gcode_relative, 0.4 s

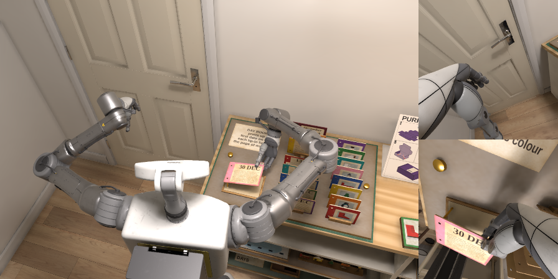R 516 -219 114, -90 40 -15, 8 -19 -98, 0, tips 17 43 134, 25 57 136, 7 57 135, -12 58 130. L 585 336 291, 0 0 -100, -100 0 0, 104, tips 9 10 133, 25 -112 135, 7 -113 135, -11 -113 131. Base. Camera -467 -243 1523, 61 14 -78, 15 -99 -6

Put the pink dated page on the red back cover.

T1 G91 G1 X0.2 Y-0.3 Z-11.6
